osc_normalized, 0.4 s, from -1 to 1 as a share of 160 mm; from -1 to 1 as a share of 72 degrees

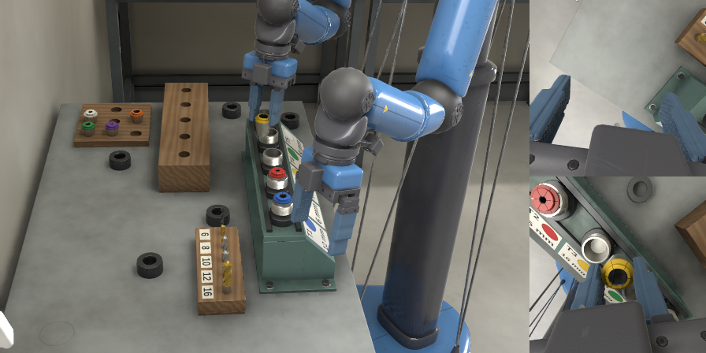R 362 -20 222, 14 9 -99, 56 -83 0, 32. L 487 366 242, 17 6 -98, 0 -100 -6, 94. Base. Camera 1051 1127 947, -44 -72 -54, -87 50 4

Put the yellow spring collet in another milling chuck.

[-0.036, 0.164, -0.114, -0.002, -0.004, 0.010, 0.56, 0.000, 0.000, 0.000, 0.000, 0.000, 0.000, -1.00, 0.000, 0.000, 0.000]
